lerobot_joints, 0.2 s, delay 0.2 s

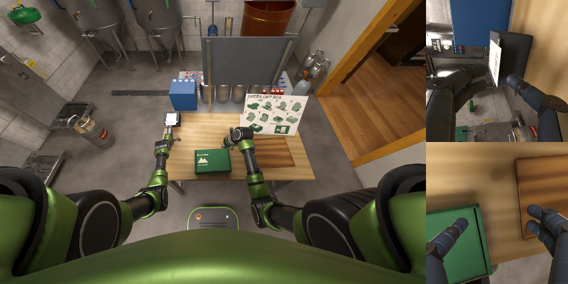R joints -10 3 100 24 -86 96, 530 -133 139, 25 -23 -94, 0 -97 24, 80, tips 0 -49 146, 12 48 146, -12 48 146. L joints 10 10 63 6 -35 -9, 702 308 89, 98 7 -20, -20 -1 -98, 26, tips 0 22 145, 12 -21 146, -12 -21 146. Torso joints 758. Base. Camera 101 1 947, 50 0 -87, -1 -100 0
{"right_j1.pos": -10.1, "right_j2.pos": 2.8, "right_j3.pos": 100.1, "right_j4.pos": 24.2, "right_j5.pos": -86.1, "right_j6.pos": 95.6, "right_grip.pos": 63, "right_thumb_x.pos": 0.0, "right_thumb_y.pos": -48.9, "right_thumb_z.pos": 145.9, "right_index_x.pos": 11.5, "right_index_y.pos": 47.6, "right_index_z.pos": 146.4, "right_middle_x.pos": -11.5, "right_middle_y.pos": 47.8, "right_middle_z.pos": 146.5, "left_j1.pos": 9.7, "left_j2.pos": 10.3, "left_j3.pos": 63.2, "left_j4.pos": 5.6, "left_j5.pos": -35.4, "left_j6.pos": -9.0, "left_grip.pos": 20, "left_thumb_x.pos": 0.0, "left_thumb_y.pos": 21.9, "left_thumb_z.pos": 145.5, "left_index_x.pos": 11.5, "left_index_y.pos": -20.9, "left_index_z.pos": 146.3, "left_middle_x.pos": -11.5, "left_middle_y.pos": -20.7, "left_middle_z.pos": 146.4, "t1.pos": 758.1, "forward.pos": 0.0, "left.pos": 0.0, "turn_left.pos": 0.0}

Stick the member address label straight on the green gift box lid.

{"right_j1.pos": -10.1, "right_j2.pos": 2.7, "right_j3.pos": 100.1, "right_j4.pos": 24.1, "right_j5.pos": -86.1, "right_j6.pos": 95.7, "right_grip.pos": 63, "right_thumb_x.pos": 0.0, "right_thumb_y.pos": -48.9, "right_thumb_z.pos": 145.9, "right_index_x.pos": 11.5, "right_index_y.pos": 47.6, "right_index_z.pos": 146.1, "right_middle_x.pos": -11.5, "right_middle_y.pos": 48.1, "right_middle_z.pos": 146.5, "left_j1.pos": 9.4, "left_j2.pos": 18.8, "left_j3.pos": 49.5, "left_j4.pos": 5.7, "left_j5.pos": -30.5, "left_j6.pos": -9.0, "left_grip.pos": 21, "left_thumb_x.pos": 0.0, "left_thumb_y.pos": 22.4, "left_thumb_z.pos": 144.9, "left_index_x.pos": 11.5, "left_index_y.pos": -21.2, "left_index_z.pos": 146.4, "left_middle_x.pos": -11.5, "left_middle_y.pos": -21.3, "left_middle_z.pos": 146.1, "t1.pos": 758.1, "forward.pos": 0.1, "left.pos": 0.0, "turn_left.pos": 0.0}
